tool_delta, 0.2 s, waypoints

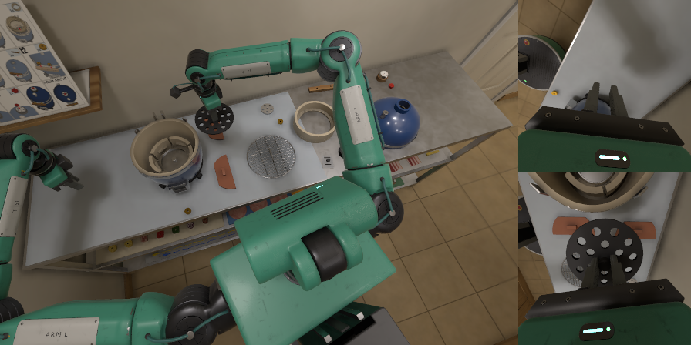R -171 699 546, 0 100 0, -48 0 88, 21. L -573 690 280, 0 100 -1, -67 0 74, 19. Base. Camera 940, -1 91 41, 100 1 0

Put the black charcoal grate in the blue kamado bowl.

R556502498500500500479 L500500500500500500500 B500500500
